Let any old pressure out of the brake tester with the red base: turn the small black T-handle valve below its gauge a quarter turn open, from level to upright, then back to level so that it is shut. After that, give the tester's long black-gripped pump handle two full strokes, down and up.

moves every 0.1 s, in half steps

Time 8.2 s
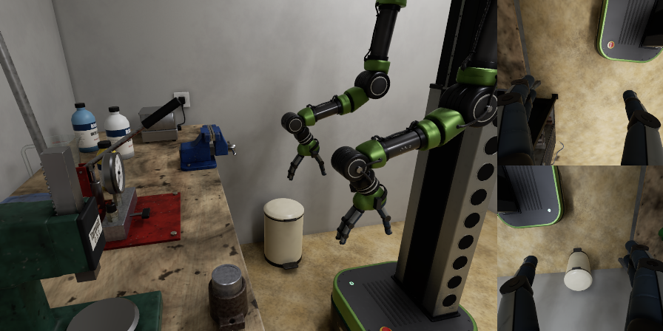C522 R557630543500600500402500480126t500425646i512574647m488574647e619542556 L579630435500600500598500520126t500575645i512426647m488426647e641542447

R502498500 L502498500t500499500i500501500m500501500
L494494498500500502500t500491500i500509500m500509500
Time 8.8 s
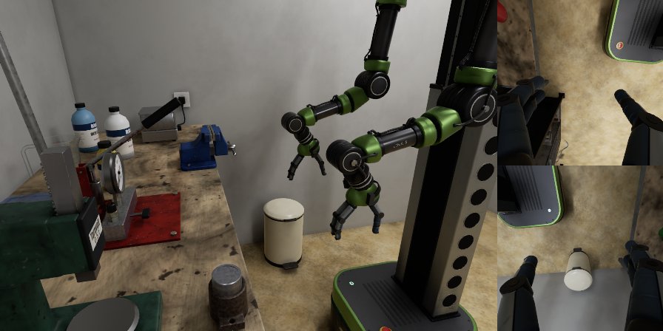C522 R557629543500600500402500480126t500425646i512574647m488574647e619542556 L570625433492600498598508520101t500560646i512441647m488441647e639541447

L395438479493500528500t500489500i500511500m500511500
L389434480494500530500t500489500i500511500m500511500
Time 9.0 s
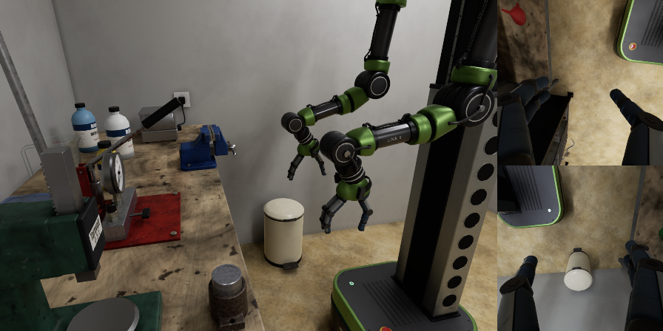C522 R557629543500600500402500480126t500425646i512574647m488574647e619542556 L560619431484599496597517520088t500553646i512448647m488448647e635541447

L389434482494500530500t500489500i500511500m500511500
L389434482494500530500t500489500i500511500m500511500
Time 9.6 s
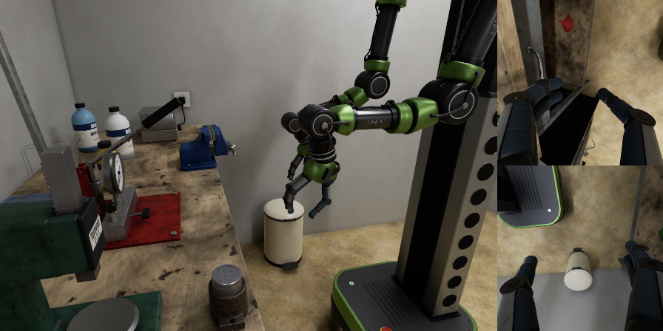C522 R557629543500600500402500480126t500425646i512574647m488574647e619542556 L529602426457590490588544518048t500533646i512468647m488468647e624538445

L387440484494502532500t500487500i500513500m500513500
L383442484494502534500t500497499i500502499m500502499
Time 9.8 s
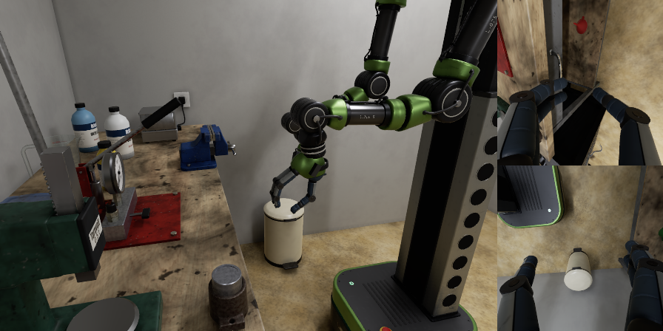C522 R557629543500600500402500480126t500425646i512574647m488574647e619542556 L521598425451586489585550517038t500528646i512473647m488473647e619537444

L383444484492500534500t500491497i500507498m500507498
L381448484492500534500t500495500i500505500m500505500
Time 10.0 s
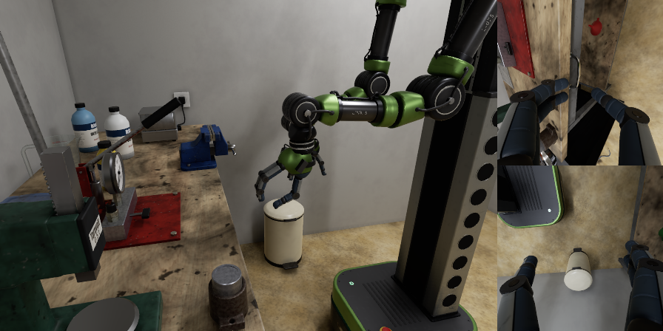C522 R557629543500600500402500480126t500425646i512574647m488574647e619542556 L508592423440579486578561515030t500524644i512476646m488476646e614535443

L381452486494500534500t500492498i500506499m500506499
L377456488494502536500t500486495i500511497m500511497
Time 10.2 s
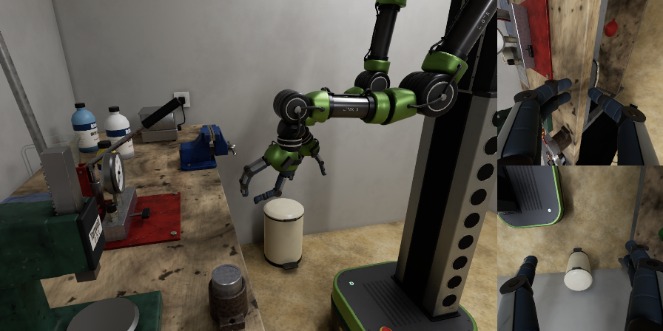C522 R557629543500600500402500480126t500425646i512574647m488574647e619542556 L500589422434574485573567514024t500520645i512479646m488479646e609533442

L377460488494500536500t500500501i500502501m500502501
L375468488494502536500t500497500i500504500m500504500
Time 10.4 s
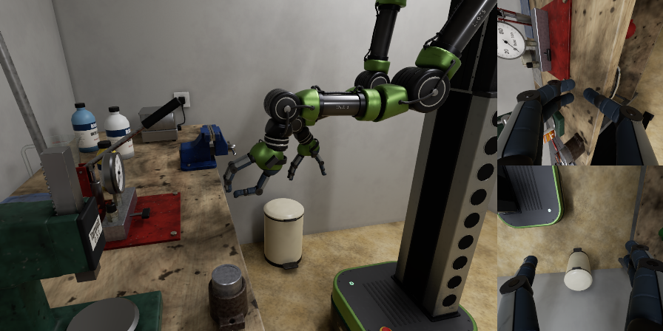C522 R557629543500600500402500480126t500425646i512574647m488574647e619542556 L485585421425564484563577512014t500515643i512483645m488483645e603530442

L373474490494502538500t500506503i500497502m500497502
L380484494494502538500t500504502i500498501m500498501
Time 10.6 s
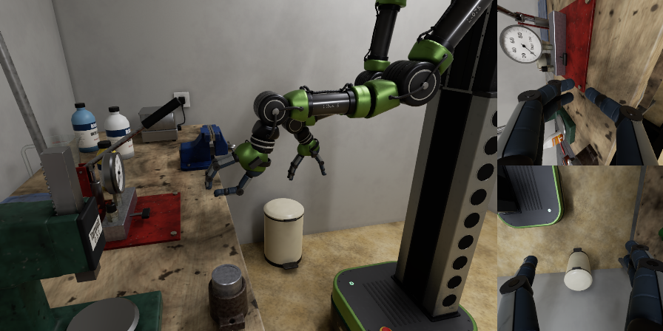C522 R557629543500600500402500480126t500425646i512574647m488574647e619542556 L474582420418555483554584510017t500517644i512483646m488483646e597526441

L392492498494502538500
L418500500496502530500
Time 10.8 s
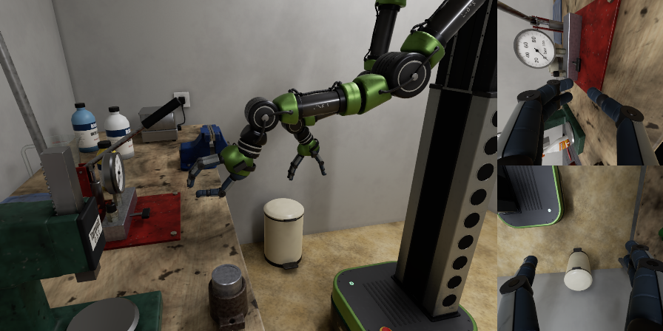C522 R557629543500600500402500480126t500425646i512574647m488574647e619542556 L464582420412545483544589508021t500520646i512482647m488482647e590521440

L448502501497502522500t500501500i500499500m500499500
L474502501499500514500
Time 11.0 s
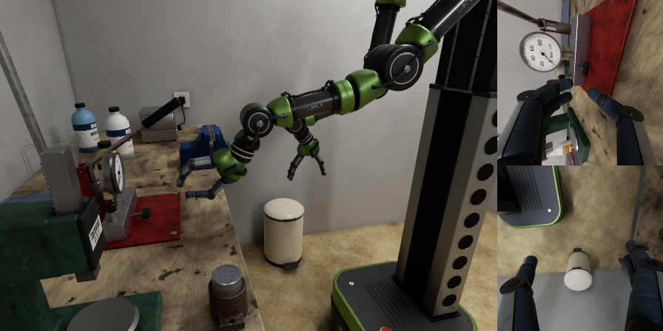C522 R557629543500600500402500480126t500425646i512574647m488574647e619542556 L459582420410539483538592507022t500520646i512481647m488481647e585516440

hold
hold
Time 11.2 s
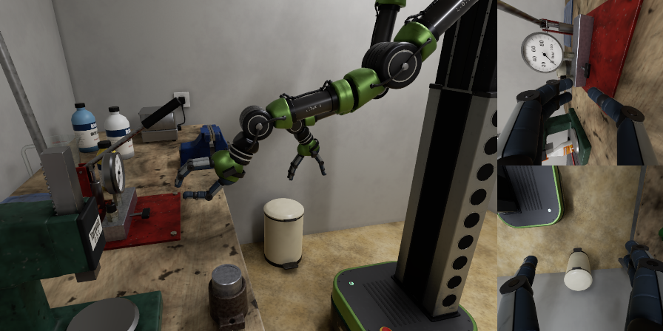C522 R557629543500600500402500480126t500425646i512574647m488574647e619542556 L458582420409537482536593507022t500520646i512481647m488481647e583515440

hold
hold
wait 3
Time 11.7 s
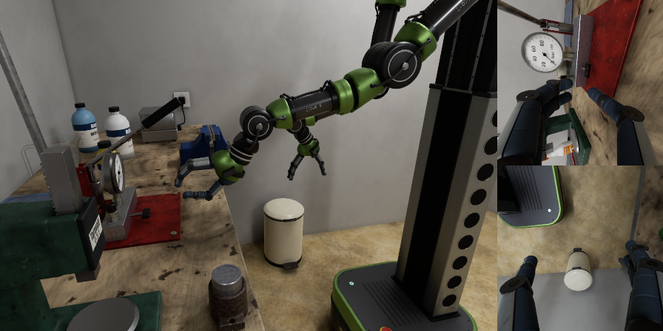C522 R557629543500600500402500480126t500425646i512574647m488574647e619542556 L458582420409537482537593507022t500520646i512481647m488481647e583515440

L506496502
hold
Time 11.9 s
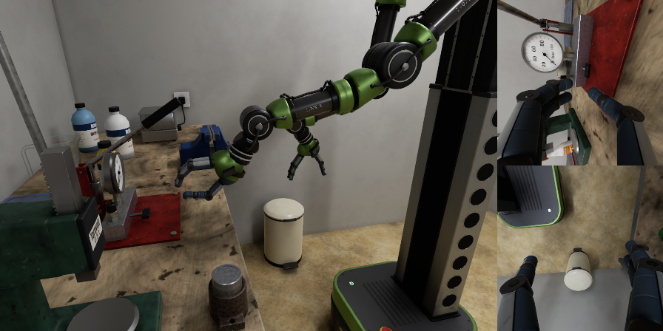C522 R557629543500600500402500480126t500425646i512574647m488574647e619542556 L458582420409537482537593507022t500520646i512481647m488481647e584515440

L506496502
hold
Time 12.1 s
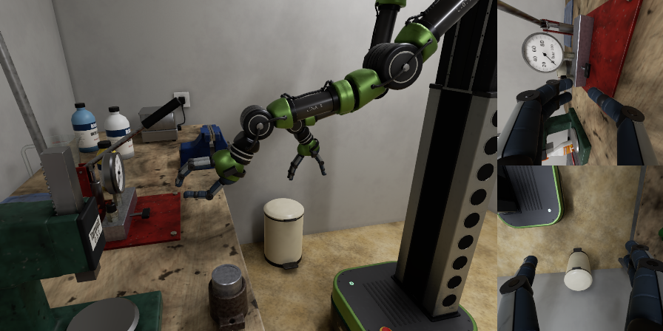C522 R557629543500600500402500480126t500425646i512574647m488574647e619542556 L459582420409537482537593507022t500520646i512481647m488481647e584516440

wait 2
R502500500
R502502500
R502506500e496506500 L504496500e498506500
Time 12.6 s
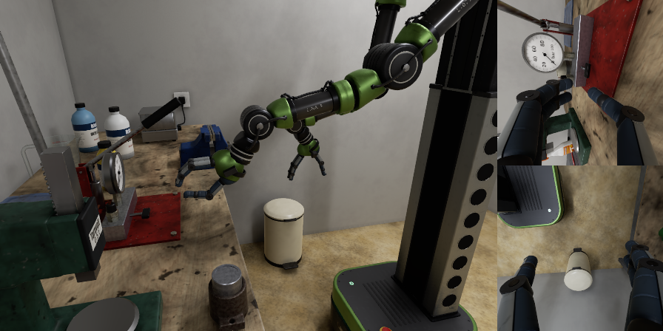C522 R557630543500600500402500480126t500425646i512574647m488574647e619542556 L459582420409537482537593507022t500520646i512481647m488481647e584516440

R502510500e496512500 Le502512500
R502514500e496516500 Le502520500
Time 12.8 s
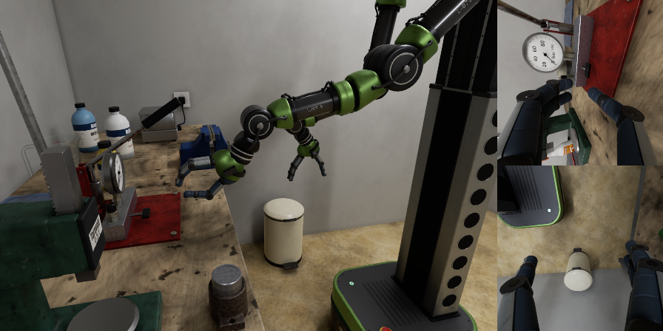C522 R557630543500600500402500480126t500425646i512574647m488574647e619542556 L459582420409537482537593507022t500520646i512481647m488481647e585517440

R502516500e496520500 L502496500e502522500
R502520502e496522500 Le504526500
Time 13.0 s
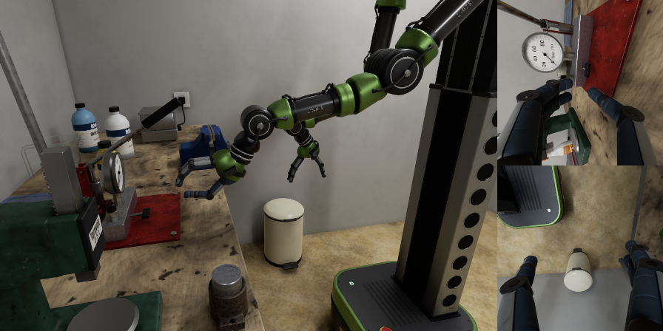C522 R557632543500600500402500480126t500425646i512574647m488574647e619544556 L459582420409537482537593507022t500520646i512481647m488481647e585519440

R500524502e496526500 Le504530500
R500528500e496530500 Le506534502
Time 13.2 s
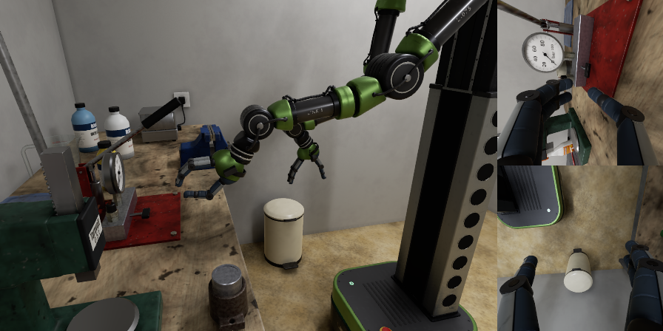C522 R557634543500600500402500480126t500425646i512574647m488574647e619546556 L459582420409537482537593507022t500520646i512481647m488481647e586522440

R502530500e496532500 Le506538502
R502534500e498536500 Le506540502
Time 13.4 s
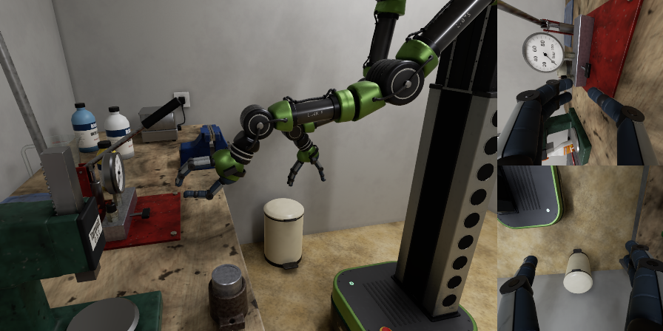C522 R557637543500600500402500480126t500425646i512574647m488574647e619549556 L459582420409537482537593507022t500520646i512481647m488481647e587526440

R502536500e498538500 Le504542500
R502540500e498542500 Le504544500
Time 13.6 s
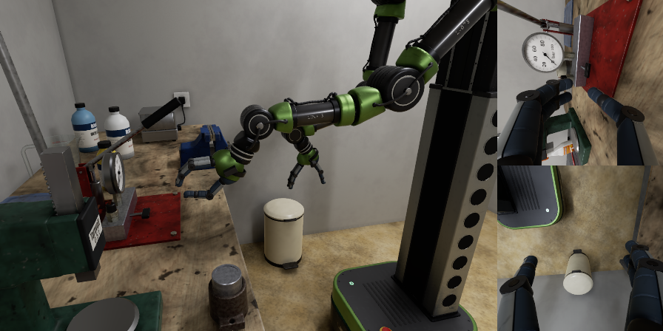C522 R557640543500600500402500480126t500425646i512574647m488574647e619552556 L459582420409537483537593507022t500520646i512481647m488481647e588530440

R502542500e498544500 Le502546500
R502544500e498548500 Le502548500
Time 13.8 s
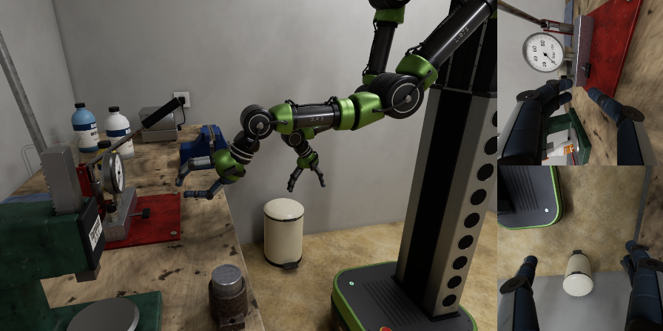C522 R557644543500600500402500480126t500425646i512574647m488574647e619556556 L459582420409537483537593507022t500520646i512481647m488481647e588534440

R502546500e498550500 Le500550500
R502550500e496550500 Le500550500
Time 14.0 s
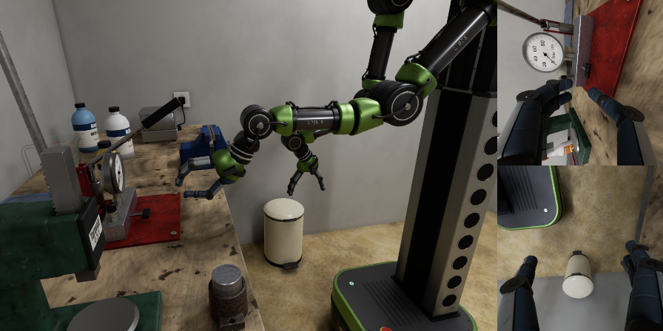C522 R557647543500600500402500480126t500425646i512574647m488574647e619560556 L459582420409537483537593507022t500520646i512481647m488481647e589539440

R502552500e496550498 Le498548500
R500552500e494550498 Le496546500
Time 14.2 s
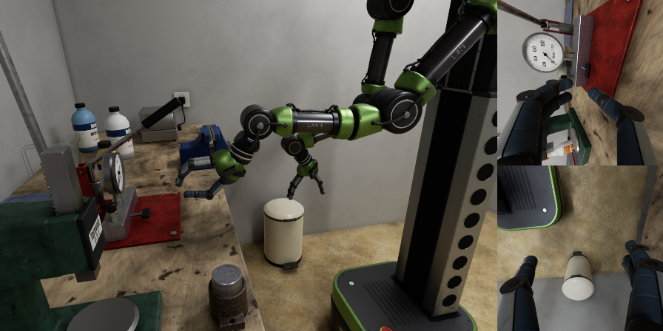C522 R557653543500600500402500480126t500425646i512574647m488574647e619565556 L459582420409537483537593507022t500520646i512481647m488481647e589543441

R500554500e494550498 Le496546500
R500554500e494550498 Le494546498
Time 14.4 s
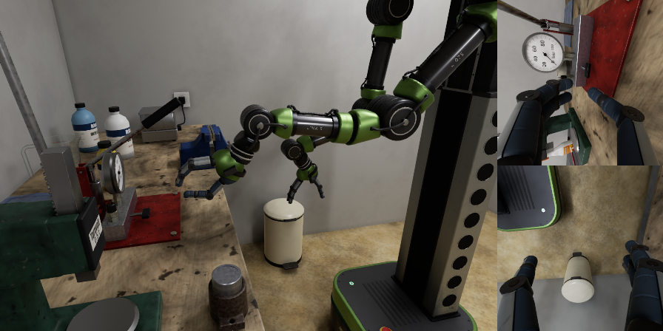C522 R557658543500600500402500480126t500425646i512574647m488574647e618569556 L459582420409537483537593507022t500520646i512481647m488481647e589548441

R502556500e496550498 Le494544498
R502554500e496550500 Le492544498
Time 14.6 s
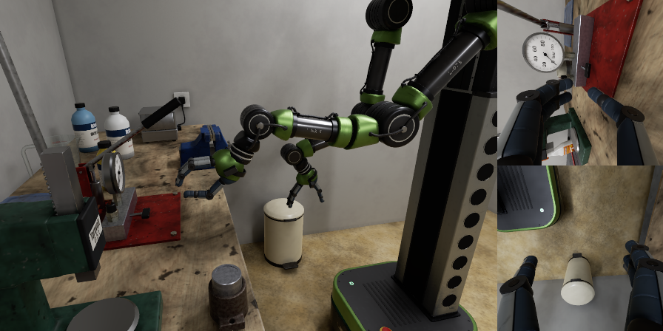C522 R557662543500600500402500480126t500425646i512574647m488574647e618574556 L459582420409537483537593507022t500520646i512481647m488481647e589552440

R502552500e496550500 Le492544498
R502550500e496550500 Le490542499
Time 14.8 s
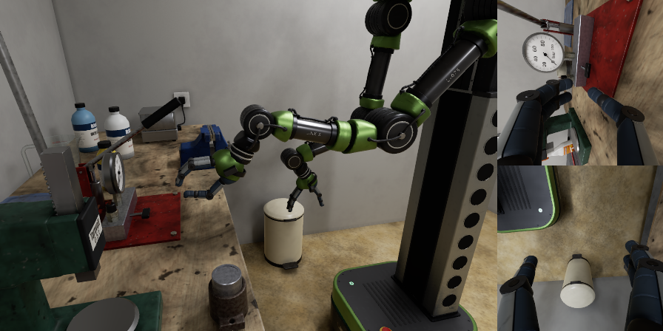C522 R557668543500600500402500480126t500425646i512574647m488574647e618578556 L459582420409537483537593507022t500520646i512481647m488481647e588556440

R502548502e498550500 Le490540499
R502548502e498550500 Le488540499
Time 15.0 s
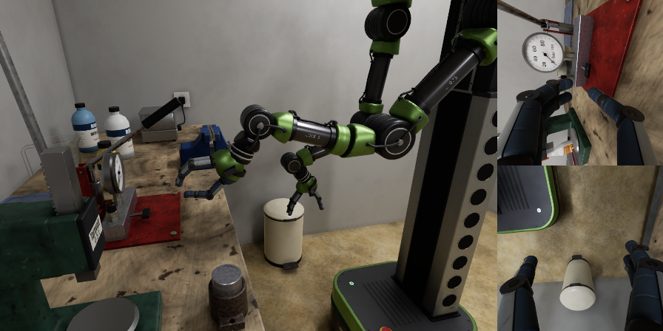C522 R557672543500600500402500480126t500425646i512574647m488574647e618582556 L459582420409537483537593507022t500520646i512481647m488481647e588560440

R502548500e498550500 Le488540499
R500550500e498550500 Le486538499
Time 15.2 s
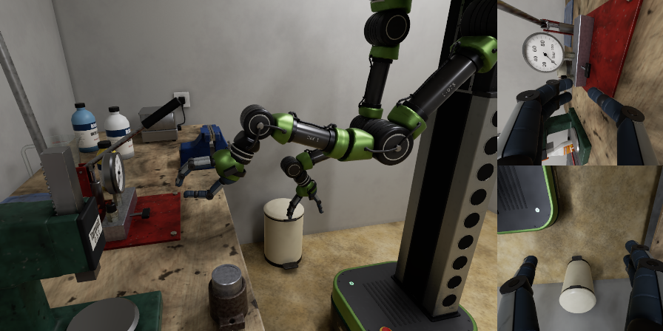C522 R557676543500600500402500480126t500425646i512574647m488574647e618587556 L459582420409537483537593507022t500520646i512481647m488481647e587563440

R500550500e496550500 Le486538499
R500548500e498550500 Le486538499
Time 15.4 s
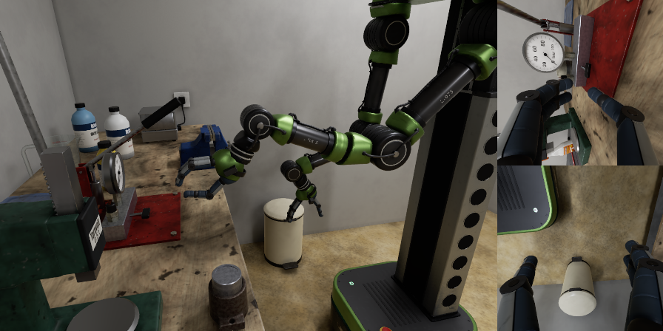C522 R557681543500600500402500480126t500425646i512574647m488574647e618591556 L459582420409537483537593507022t500520646i512481647m488481647e586567440

R502548500e498550500 Le486538499
R502548500e498550500 Le484536497
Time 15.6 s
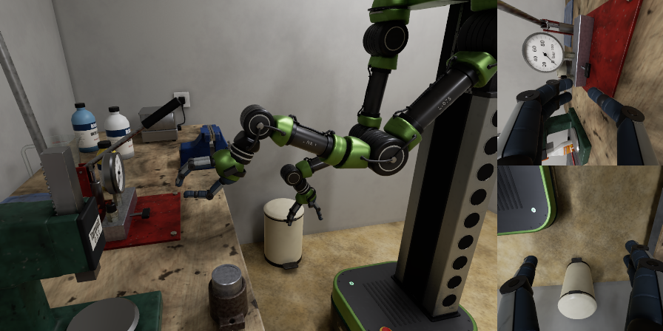C522 R557685543500600500402500480126t500425646i512574647m488574647e618596556 L459582420409537483537593507022t500520646i512481647m488481647e585571440

R502546500e498550500 Le484536497
R502544500e500550500 Le484534497
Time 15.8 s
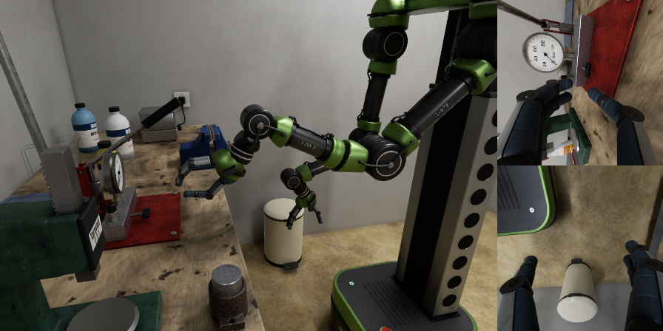C522 R557689543500600500402500480126t500425646i512574647m488574647e618600556 L459582420409537483537593507022t500520646i512481647m488481647e584574440

R502542500e500550500 Le484534497
R502540500e502550500 Le484532497
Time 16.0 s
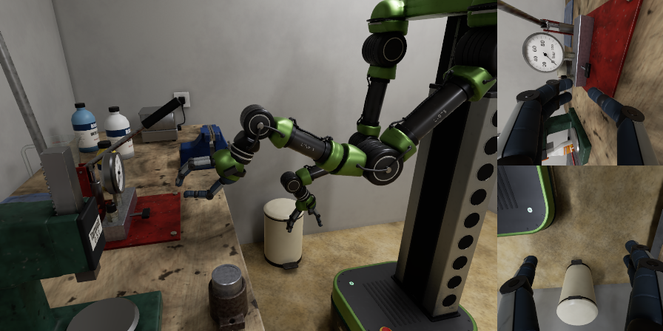C522 R557693543500600500402500480126t500425646i512574647m488574647e618605556 L459582420409537483537593507022t500520646i512481647m488481647e583577440

R500536500e500544500 Le484528499
R500532500e498538500 Le486524499
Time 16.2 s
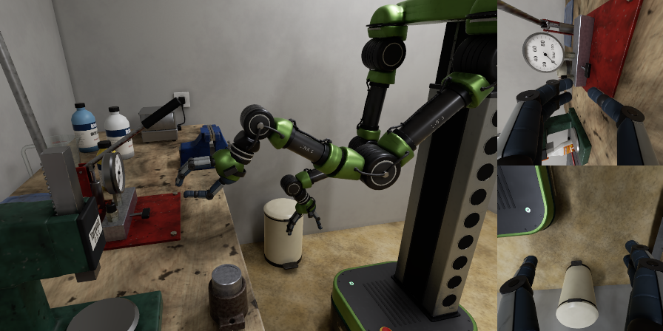C522 R557697543500600500402500480126t500425646i512574647m488574647e619609556 L459582420409537483537593507022t500520646i512481647m488481647e581580439

R500528500e496530500 Le488518499
R502526500e496526500 L502500500e490516499
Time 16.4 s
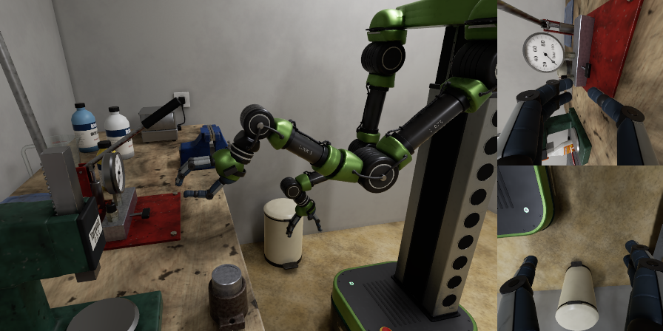C522 R557699543500600500402500480126t500425646i512574647m488574647e619612556 L459582420409537483537593507022t500520646i512481647m488481647e580582439

R502524500e498522500 Le492514498
R502520500e498520500
